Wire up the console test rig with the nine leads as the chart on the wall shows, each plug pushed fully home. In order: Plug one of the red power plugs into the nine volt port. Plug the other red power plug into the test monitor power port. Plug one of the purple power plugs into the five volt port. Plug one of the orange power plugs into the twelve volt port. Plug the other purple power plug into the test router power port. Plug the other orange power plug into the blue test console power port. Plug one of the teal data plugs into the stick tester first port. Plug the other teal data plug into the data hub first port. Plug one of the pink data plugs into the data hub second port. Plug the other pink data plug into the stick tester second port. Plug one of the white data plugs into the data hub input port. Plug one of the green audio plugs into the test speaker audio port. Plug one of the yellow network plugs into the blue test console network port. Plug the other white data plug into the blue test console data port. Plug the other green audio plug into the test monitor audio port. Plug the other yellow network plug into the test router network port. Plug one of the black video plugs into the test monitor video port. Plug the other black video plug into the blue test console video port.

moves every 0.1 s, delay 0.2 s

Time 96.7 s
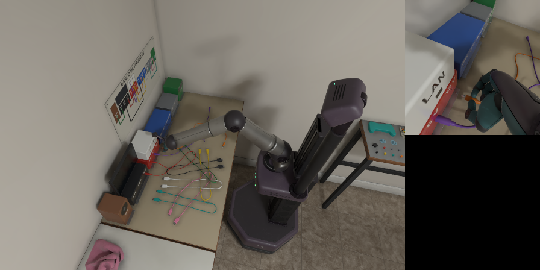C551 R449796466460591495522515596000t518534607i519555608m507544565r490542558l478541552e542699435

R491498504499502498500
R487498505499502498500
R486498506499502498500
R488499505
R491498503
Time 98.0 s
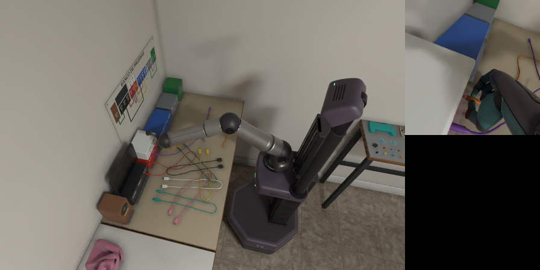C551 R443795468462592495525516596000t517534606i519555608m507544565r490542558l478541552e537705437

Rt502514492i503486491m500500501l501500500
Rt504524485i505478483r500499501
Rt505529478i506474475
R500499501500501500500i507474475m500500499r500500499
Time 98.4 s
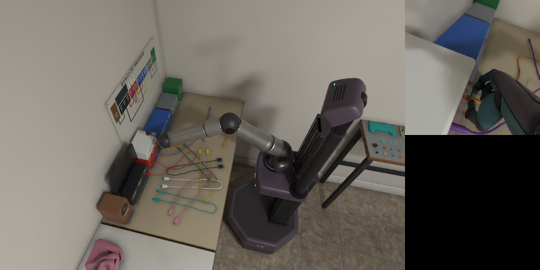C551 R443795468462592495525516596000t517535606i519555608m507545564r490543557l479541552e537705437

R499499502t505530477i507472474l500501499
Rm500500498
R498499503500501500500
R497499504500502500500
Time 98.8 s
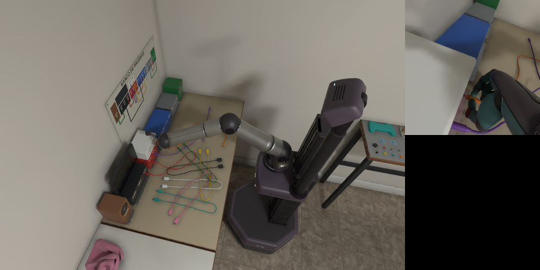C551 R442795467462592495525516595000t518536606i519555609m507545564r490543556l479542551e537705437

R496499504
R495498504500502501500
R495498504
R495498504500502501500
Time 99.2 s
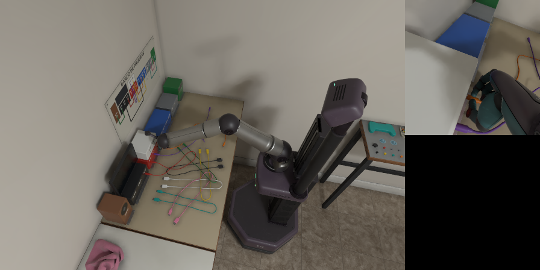C551 R442796467463593495527516595000t517537606i519555609m507545563r490543556l478542551e536706437

R494497504
R493497504500502500500
R493497505
R492498505500502501500t508528478i508471472
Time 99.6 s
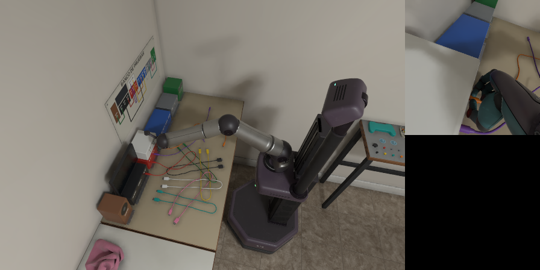C551 R441796467462592496528516595000t515537606i518555609m507545563r490543556l478542551e535707437

R494498504t507528477i507471473
hold
hold
hold
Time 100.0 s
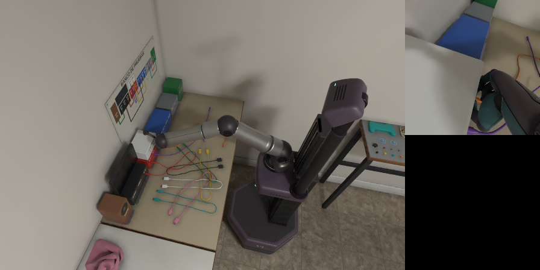C551 R440796468462592497530516594000t514537606i518556609m507545563r490543556l478542551e534709437

R499499502500497500500
R502499501500495500500t506522484i505476481
R502499500500495500500t502508496i502490495
R502499500t500499500i500501500
R501499500500498500500t499497500i499503500
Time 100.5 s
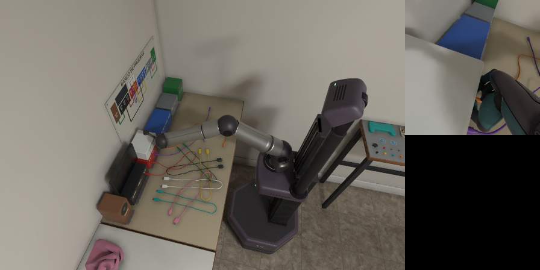C551 R440796468462592496528516595000t514537606i519556609m507545563r490543556l478542551e535708437

Rt500495500i499505500
Rt502493502i499508499m500499505r500499502l501498502
Rt502496501m500499506r500498506l500499503
R502499501t502499500i499502499m500500506r500500505l501498506
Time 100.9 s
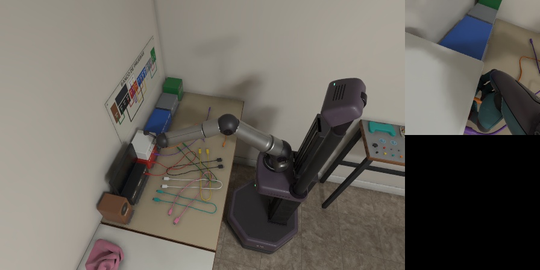C551 R440795468462592495525516595003t514534606i518559609m507545563r490543556l478542551e535707437

R503497502t502501499m500500506r500499503l500499505
R511490506500501500500i500498500m500500505r500500502l500499502
R521482512500504500500m500500504r500500502l500500502
R532479523501510500500r500500502e517479506
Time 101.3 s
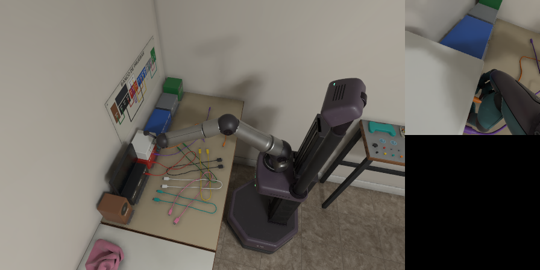C551 R440796468462592495525516596009t516530607i518564608m507544569r490541562l479540556e535707437

R540483534502517500500t500498500i500502499r500500502l500500502e516482507
R543490542502523499500r500500502e512487508
R544494546503525499500i500501500r500500502e508492508
R544496547502526499500r500499501
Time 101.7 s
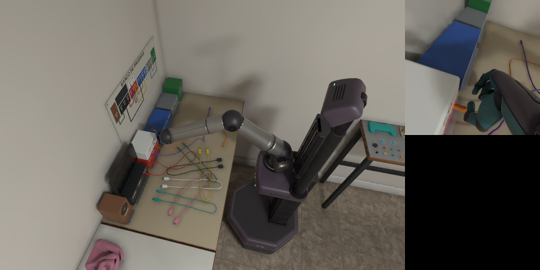C551 R448790474462592499533515593008t517531606i518563608m507544574r490541564l479539559e540701438

R544498548503526499500
R544498548502526498500
R544498548502526498500
R543498549502525498500
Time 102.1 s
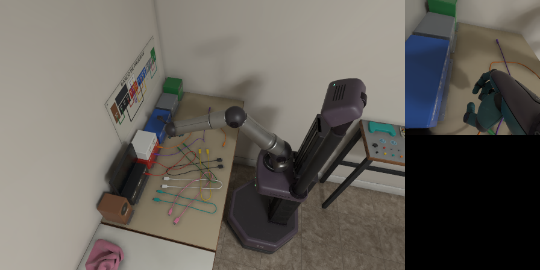C551 R462789489464593512558512581010t517529606i518564608m507544574r490540566l478539559e543698441

R543498548502525498500
R543498548502525498500
R543498548502526498500
R544498549501526498500e497508525
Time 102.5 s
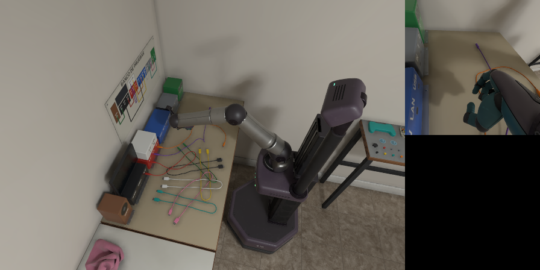C551 R475788505471593523578509561010t517529606i518564608m507544574r490540566l478539559e543698445

R543498548501526497500e497510527
R543498548501526497500e497512529
R543498548501525497500e497515530
R543500548501525497500
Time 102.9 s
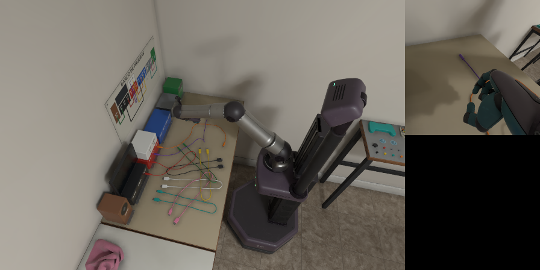C551 R489788521481593532593506537010t517529606i518564608m507544574r490540566l478539559e543700452

R543500548501525498500
R542505547501526498500
R540511545500525498500
R533520537500521498500
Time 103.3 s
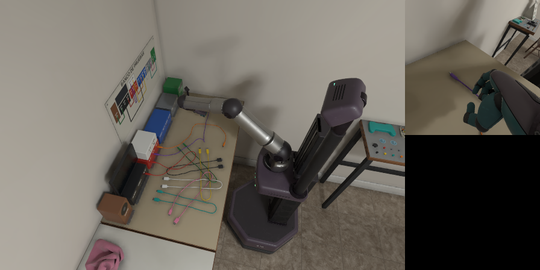C551 R503788537494593536600503509010t517529606i518564608m507544574r490540566l478539559e542705462

R525527527500516498500
R515522515500510499500
hold
R503504502
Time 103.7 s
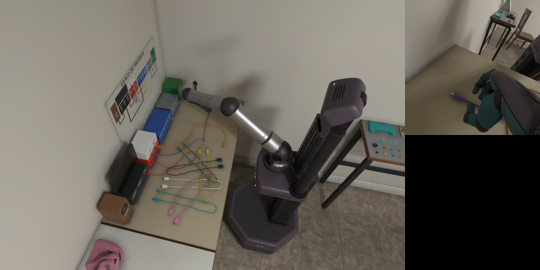C551 R515793550505593537599501484010t517529606i518564608m507544574r490540566l478539559e540715473

hold
hold
hold
hold
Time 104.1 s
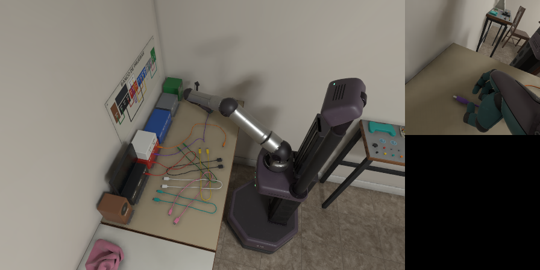C551 R516796552507593536598500480010t517529606i518564608m507544574r490540566l478539559e540718475

hold
R500499499
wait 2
R503507505500501499500
R505515511501501498500
R506521513
R504521509500501498500
R503514504
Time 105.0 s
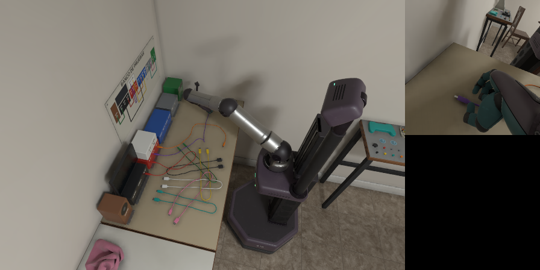C551 R517798553508593536598500479010t517529606i518564608m507544574r490540566l478539559e539720476

R502507501
hold
hold
Rt500505500i500495500
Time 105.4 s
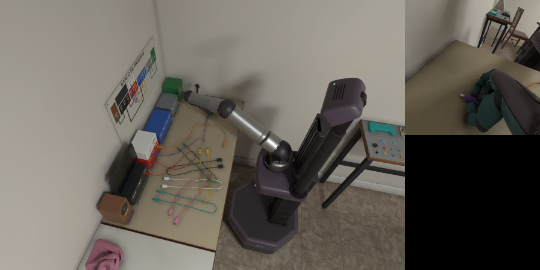C551 R518804556510593536598498478010t517529606i518564608m507544574r490540566l478539559e538724479

hold
Ri501495500
Rt500502500i501495500
Ri501495500
Rt500502500i500495500
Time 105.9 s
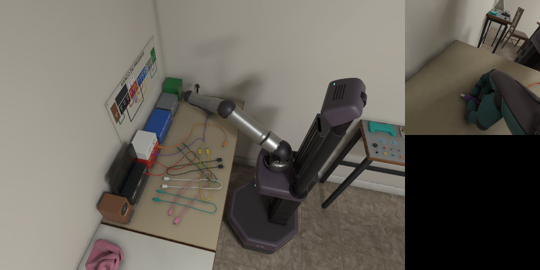C551 R518804556510593536598498478003t517533606i518560608m507544574r490540566l478539559e538724479

Rt500499500i500499499
R501500500t500502498i500497498m500500499r500500499
Rt501505497i501495497m500500497r500500497l501500497
R501501500t501507496i501494496
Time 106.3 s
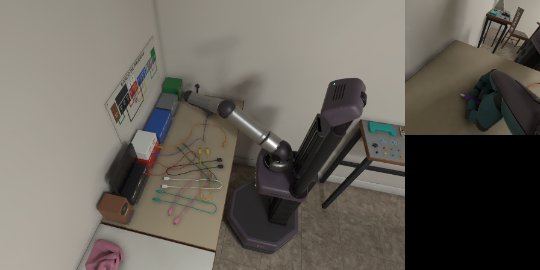C551 R518804556510593536598498478001t517534607i519555608m507544574r490540566l478539559e538724479

Rm500500497r500500497
Rt500505498i501494497m500500497r500500497l501500498
Rt500503499i501496498m500500497r500500497l500500498
R501501499m500500497r500500497l500500498
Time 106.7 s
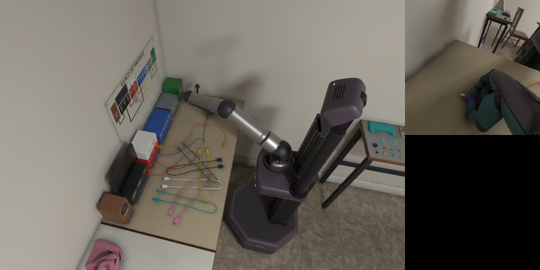C551 R518804556510593536598498478000t518535605i519555608m507544571r490540563l479539556e538725479

Ri501496499m500500497r500501498l500501498
Rm500500497
Rt500504499i500495498r499501499l500501499
Rt500505498m500501498r499501498l500501499
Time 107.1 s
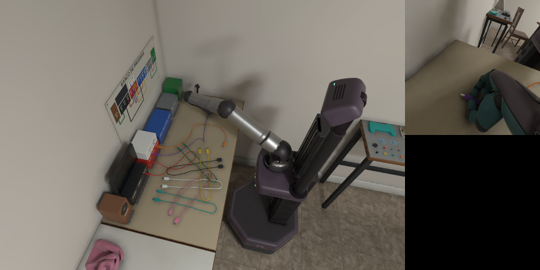C551 R518804556510593536598498478000t518535606i519555608m507544567r491540559l479540554e538725479

Rt500506498i501494497m500501498l500501498
Rt500507497r500501498
Ri501493496r500501499
R500495499t501508497i502492496
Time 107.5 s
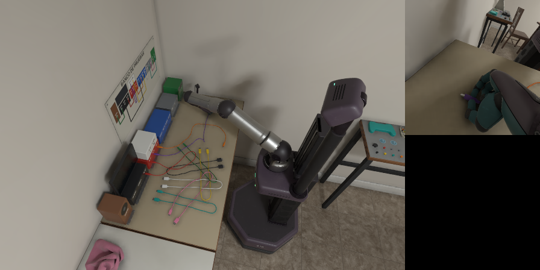C551 R518804556510593536598498478000t518535606i519555608m507545563r490542557l478541552e538725479

R500487498m500500499r500501499
R496475492500497500500
R491464482501492500500t500505497i500494496
R483460469501486501500t500503498i499496497
R477463456500481500500m500500501r500500501
